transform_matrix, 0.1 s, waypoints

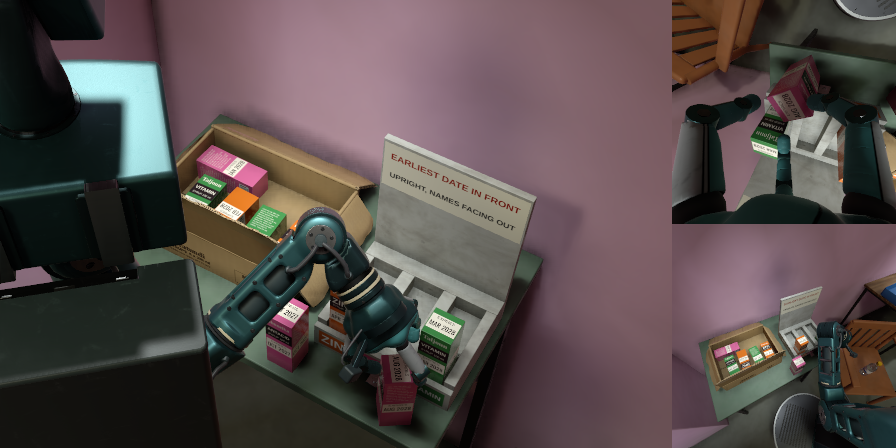R 108 -369 929, -6 -34 -94, 92 34 -18, 62, tips 0 -40 152, 34 20 152, -34 20 152. Camera -525 -99 2002, 63 -17 -76, -22 -97 3
matrix: -0.378 0.924 -0.055 0.108 0.877 0.339 -0.340 -0.369 -0.295 -0.177 -0.939 0.929; gripper: 0.062; thumb: 0.000 -0.040 0.152; index: 0.034 0.020 0.152; middle: -0.034 0.020 0.152

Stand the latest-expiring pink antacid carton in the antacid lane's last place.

matrix: -0.371 0.927 -0.050 0.108 0.879 0.333 -0.341 -0.369 -0.300 -0.170 -0.939 0.911; thumb: 0.000 -0.039 0.152; index: 0.034 0.020 0.153; middle: -0.033 0.020 0.152
